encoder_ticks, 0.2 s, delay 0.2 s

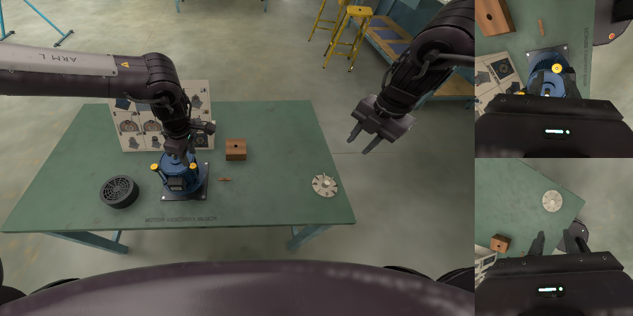R joints 144 59 -143 110 -79 22 9, 438 -348 1081, 0 0 -100, -85 -53 0, 38. L joints 116 30 -125 105 -64 16 -124, 473 138 992, 0 0 -100, -96 27 0, 40. Torso joints 780. Base. Camera 127 -4 1480, 57 -2 -82, -3 -100 0
3691,2724,423,3299,1151,2297,2149,38,3367,2389,630,3241,1321,2230,640,40,780,0,0,2048

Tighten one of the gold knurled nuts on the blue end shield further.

3691,2724,423,3299,1151,2297,2149,38,3326,2406,672,3168,1272,2226,940,37,780,0,0,2048
